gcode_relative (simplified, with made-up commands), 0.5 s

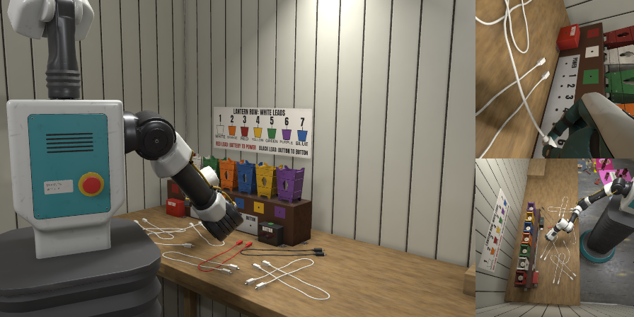R 492 -573 88, 3 -60 -80, 100 7 -1, 0, tips 15 36 124, 16 56 126, 7 45 63, -10 43 56, -22 42 51. Base. Camera -941 58 530, 89 -44 -14, -44 -90 0

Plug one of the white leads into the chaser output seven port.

G91 G1 X-3.7 Y-41.8 Z-40.6 A3.3 B-0.3 C15.5 S0.0
